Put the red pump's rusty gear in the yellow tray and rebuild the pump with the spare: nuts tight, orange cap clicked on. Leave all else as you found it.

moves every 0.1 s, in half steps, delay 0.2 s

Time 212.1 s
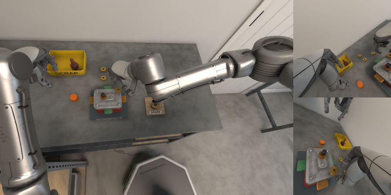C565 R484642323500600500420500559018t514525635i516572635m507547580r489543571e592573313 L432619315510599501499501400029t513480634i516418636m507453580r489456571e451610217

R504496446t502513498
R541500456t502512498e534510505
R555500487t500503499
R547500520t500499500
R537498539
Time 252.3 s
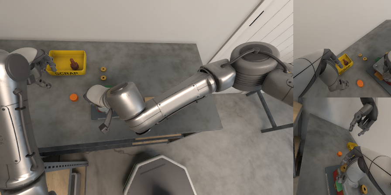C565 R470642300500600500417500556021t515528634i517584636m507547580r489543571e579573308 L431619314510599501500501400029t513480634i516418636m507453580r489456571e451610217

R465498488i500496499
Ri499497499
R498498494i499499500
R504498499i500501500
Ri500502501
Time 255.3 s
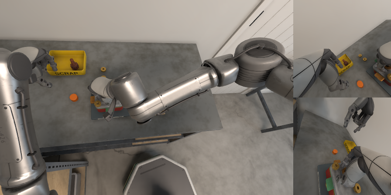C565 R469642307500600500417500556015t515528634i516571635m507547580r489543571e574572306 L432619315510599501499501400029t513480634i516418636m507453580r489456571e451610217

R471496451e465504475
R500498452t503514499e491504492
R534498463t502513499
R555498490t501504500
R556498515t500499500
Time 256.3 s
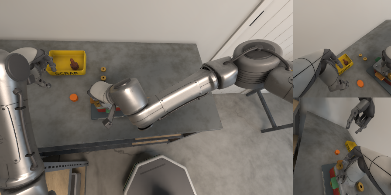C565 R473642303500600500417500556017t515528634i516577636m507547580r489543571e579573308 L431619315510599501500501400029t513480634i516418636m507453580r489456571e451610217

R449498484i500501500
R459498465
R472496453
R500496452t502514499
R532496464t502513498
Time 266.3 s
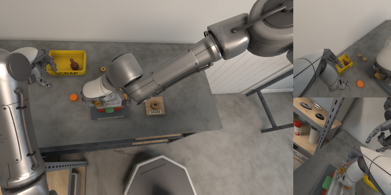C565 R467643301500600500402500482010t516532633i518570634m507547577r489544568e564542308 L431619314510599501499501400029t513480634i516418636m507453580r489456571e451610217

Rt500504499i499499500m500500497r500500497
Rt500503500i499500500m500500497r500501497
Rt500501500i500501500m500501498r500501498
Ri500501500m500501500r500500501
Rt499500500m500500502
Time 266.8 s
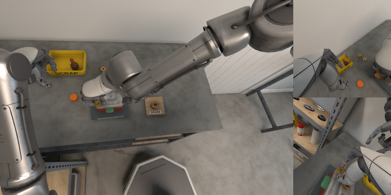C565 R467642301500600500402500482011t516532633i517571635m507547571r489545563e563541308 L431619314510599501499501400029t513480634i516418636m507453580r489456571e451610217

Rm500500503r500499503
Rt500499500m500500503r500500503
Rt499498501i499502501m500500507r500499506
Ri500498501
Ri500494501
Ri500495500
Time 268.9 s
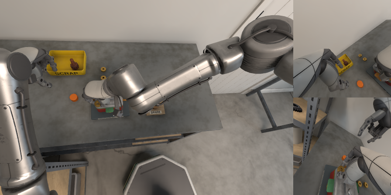C565 R468643301501600499405501531006t517538632i516572634m507547570r489545561e575565309 L431619314510599501500501400029t513480634i516418636m507453580r489456571e451609217

Rt507549468
Rt507549468
Rt507549468
R497494500500510500500t507549468
R497494500500536500500t507549468e480510483
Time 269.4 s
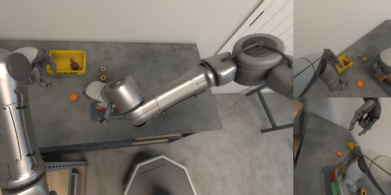C565 R468643301500600500414500552006t517538632i516572634m507548568r489547560e574569307 L431619314510599501499501400029t513480634i516418636m507453580r489456571e451609217

R497494500501550502500t506549468
R497494500503536500500t506549468
R498494501t506549468
R498494501500504500500t506549468
Rt506549468
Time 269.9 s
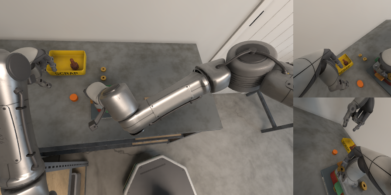C565 R467643301500600500430500572006t517538632i516572634m507548568r489547560e570572303 L431619314510599501500501400029t513480634i516418636m507453580r489456571e451609217

R498494501501510502500t506549468
R497494503501534502500t505547469
R497494503500550500500t505547469e464514468
R500494503500538500500t505547469
Rt505547469
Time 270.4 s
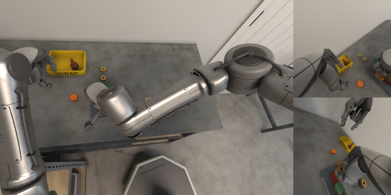C565 R467643300500600499442500582005t517539632i516571634m507548568r489547560e567574300 L431619314510599501500501400029t513480634i516418636m507453580r489456571e451609217

Rt505547469i513441460
Rt505548469
Rt502534483i508456479
Rt500509497i501488497
Rt500500499i499500500
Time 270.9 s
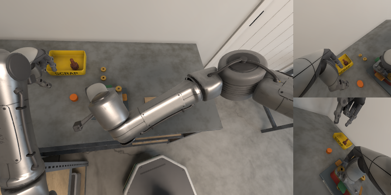C565 R467643300500600499452501587005t517539632i516573634m507548568r489547560e566575299 L431619314510599501500501400029t513480634i516418636m507453580r489456571e451610217

R501496502t500501499
Ri500502500
Rt500502499i500502500
Rt500500499i500504500
hold
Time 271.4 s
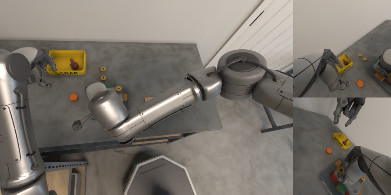C565 R467643301500600500452500588011t516534633i516573634m507548568r489547560e566574299 L431619314510599501500501400029t513480634i516418636m507453580r489456571e451610217

Ri500502500
Ri500499500
Rt500502499i500498500
Ri500497500e493490501
R502498499500490500500t500503499i500497500
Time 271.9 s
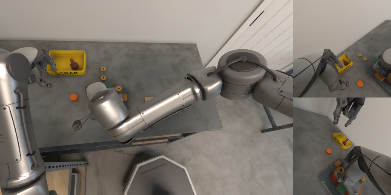C565 R467643301500600500452500588013t516532632i516576634m507548568r489547560e566574299 L431619314510599501499501400029t513480634i516418636m507453580r489456571e451610217

R502498499500458500500t501504499i500497500e518474527
R503498500500430500500t501505498i500497500
R504496502500414500500t501505498e539458545
R505498503498410501500
R504496502498410501500t501505498e518442532
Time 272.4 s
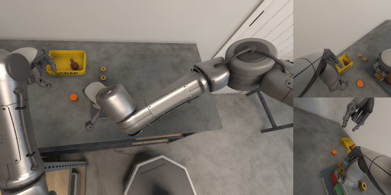C565 R467643301501600500421501561011t516534631i516572634m507548568r489547560e571568306 L431619314510599501500501400029t513480634i516418636m507453580r489456571e451610217

R503496500498416501500
R502496499498430501500t501505498i501498499
R502496499498444501500i501497499e462422499
R503496500498452501500t501506499
R501496502498462501500e442418476
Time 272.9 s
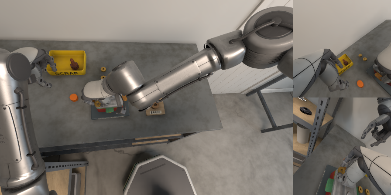C565 R467643301501600500400501498010t516534631i516572634m507548568r489547560e570552311 L431619314510599501500501400029t513480634i516418636m507453580r489456571e451610217

R500494503t501507498i500497499
R501494502500494500500
Rt502509497
hold
Rt502509498
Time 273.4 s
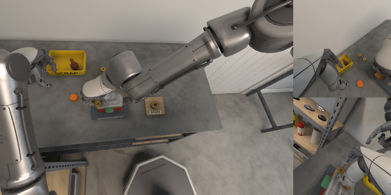C565 R467643302500600500402500481010t516534631i516572634m507548568r489547560e563541308 L431619314510599501499501400029t513480634i516418636m507453580r489456571e451609217

Rt502510498
hold
R502498496t502511497i500497500
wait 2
Rt501516496i502485496m500499511r500497510
Rt504535485i507465484m500499508r500497507
Rt508551468i511450467m500500503r500499503
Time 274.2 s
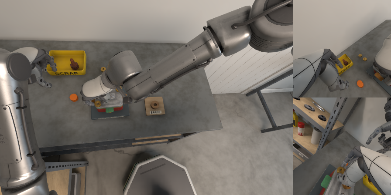C565 R467643302500600500402500481009t516534632i516571634m507548570r489546562e563541308 L431619314510599501499501400029t513480634i516418636m507453580r489456571e451609217

Rt508552467i511452468m500500497r500500497
Rt509553466i511451468
Rt508552466m500500497r500501497
R500498494500508500500t508551467i511449467m500500497r500501497
R499498493500524500500t508550468m500500497e539562517
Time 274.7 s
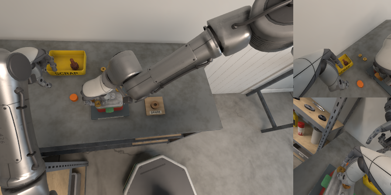C565 R467643302500600500402500481006t516537632i517571633m507547572r489544564e563540308 L432619314510599501499501400029t513480634i516418636m507453580r489456571e451609217

R499498493500540500500t508549468m500501497r500501498
R499498496500550503500t508550467
R499498496500560503500t507549468
R497498497501566502500t507549468
R497498497501570502500t507548468r499501499e496560477
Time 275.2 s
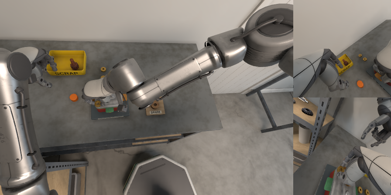C565 R468643301501600500401501516006t517538632i517572633m507548568r489546561e574558311 L432619315510599501499501400029t513480634i516418636m507453580r489456571e451610217

R496498498501558502500t507548468
R497498500501532502500t507548468
Rt507549468
Rt507549468
Rt507549468
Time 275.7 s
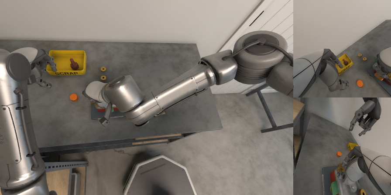C565 R468643301500600500414500551006t517538632i517572633m507548568r488547560e573567307 L431619314510599501500501400029t513480634i516418636m507453580r489456571e451610217

R497496500500514500500t507549468
R497498500500542500500t507548468
R497498500500552500500t507548468
R498496501501534502500t507549468
Rt507549468
Rt507549468
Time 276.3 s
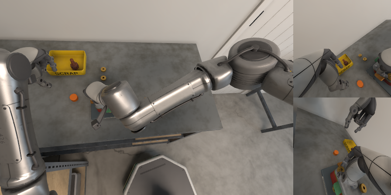C565 R467643301500600499429501571006t517538632i516572633m507548568r488547560e570572303 L431619314510599501500501400029t513480634i516418636m507453580r489456571e451610217

Rt507549468
R497498503502514499500t507548468
R497498503502540499500t507548468e469508474
R500496503500550500500t507549468
R500496503501534502500t507549468
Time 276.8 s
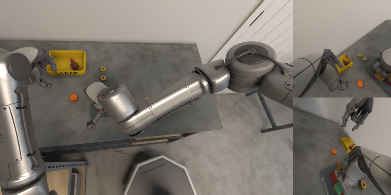C565 R467643301500600500436501576006t517538632i517572633m507548568r488547560e568573301 L431619314510599501500501400029t513480634i516418636m507453580r489456571e451610217

Rt507549468
Rt507549468
Rt507549468
Rt503530486i506467487
Rt500503499i500497499
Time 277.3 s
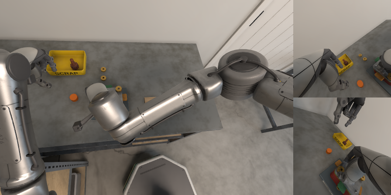C565 R467643300500600500452500588006t517538632i516572633m507548568r488547560e566574299 L431619314510599501500501400029t513480634i516418636m507453580r489456571e451610217

Rt500499500i500501500
hold
Ri500501500
R503498500500500500500
R503498500500488500500t499496501i500503502m499499512r501496511
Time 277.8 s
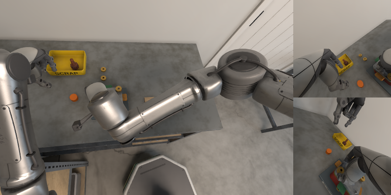C565 R467642301500600500452500588011t516533633i516573633m507548568r488547560e565574299 L431619314510599501500501400029t513480634i516418636m507453580r489456571e451610217

R503498500500464500500t499498501i500504502
R503498500500444500500t500505499i501496500m500499508r501498508e529476533
R503498500500434500500t501511497i502487497m500501498r500501499
R503498500498446501500t501516496i502484496m500500496r500500497
R503496500498470501500t499494501i499502501m500500502r500500502
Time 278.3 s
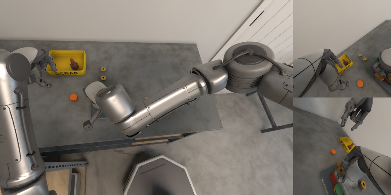C565 R467643301501600500425500567010t516533633i517571634m507547578r490544569e570570304 L431619315510599501499501400029t513480634i516418636m507453580r489456571e451610217

Rt499492502i499504502m500500502
Rt499491501i499504502m500500502
Rt499496501m500500502
Rt500500499i500499500
hold
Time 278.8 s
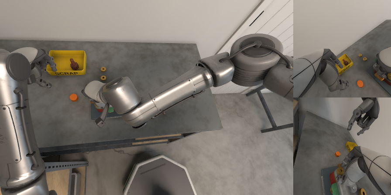C565 R467642301500600500417500556019t514525635i516575636m507547579r490544571e573569306 L431619314510599501500501400029t513480634i516418636m507453580r489456571e451610217

Rt500502499
Rt500501500
hold
hold
R502498499
hold
R503498500
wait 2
R497498476
R497496460500498500500
R516496476500486500500e511492509
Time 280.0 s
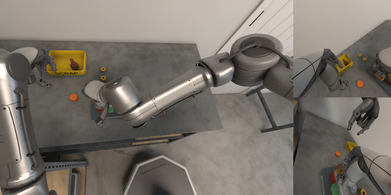C565 R467643301500600500417500556017t515528634i516574636m507546580r490544571e572569306 L431619314510599501500501400029t513480634i516418636m507453580r489456571e451610217

R539496514500472500500e539476532
R542498543500464500500e546466537
R531500557500464500500e532460531
R497502548500464500500i499488498
R460498527500464500500i500490498
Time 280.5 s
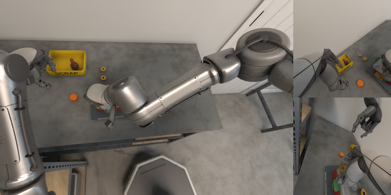C565 R471642301500600500408500539021t515528634i516583637m507547580r490544571e578564312 L431619314510599501500501400029t513480634i516418636m507453580r489456571e451609217

R447496493500464500500i500498499
R457496466500464500500i500501500
R481496450498462501500
R500496445498462501500t501507499
R519496476498462501500t502513499e480450499
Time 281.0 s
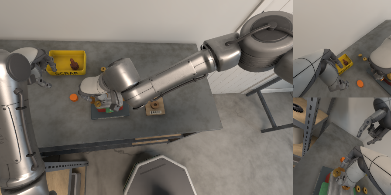C565 R463643303501600500400501508025t513518635i516573635m507547580r490544571e568554309 L431619314510599501499501400029t513480634i516418636m507453580r489456571e451610217

R530498516500466500500t503514499
R525498529501480502500t502509499
R512496516t501507499
R507498502498498501500
hold
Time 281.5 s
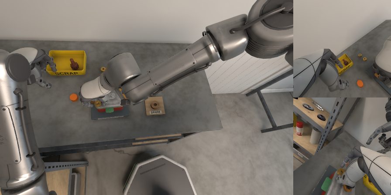C565 R466643301500600500402500482014t515530634i517573635m507547580r490544571e565545309 L431619314510599501500501400029t513480634i516418636m507453580r489456571e451610217

Rt501502499
hold
Rt500500499
Rt500499500
hold
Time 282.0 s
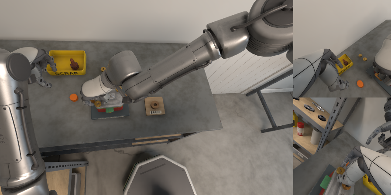C565 R466643302500600500402500481014t515530633i517573635m507547580r490544571e565544309 L431619314510599501500501400029t513480634i516418636m507453580r489456571e451610217

hold
Rt500499501
R506496495t500498501
hold
R507498496
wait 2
Rt501504500i500497500
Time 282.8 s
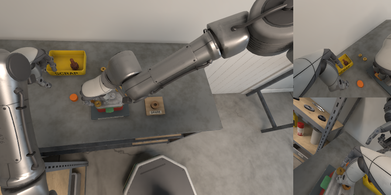C565 R467643302500600500402500481016t515528634i517573635m507547580r490544571e566544309 L431619314510599501500501400029t513480634i516418636m507453580r489456571e451610217

Rt501506500i500496500
Ri500496500
Rt501505500i499500500
Rt501512497i501489497r500500499
Rt504534485i506466485m500500497r500500497
Rt508552468i511450468
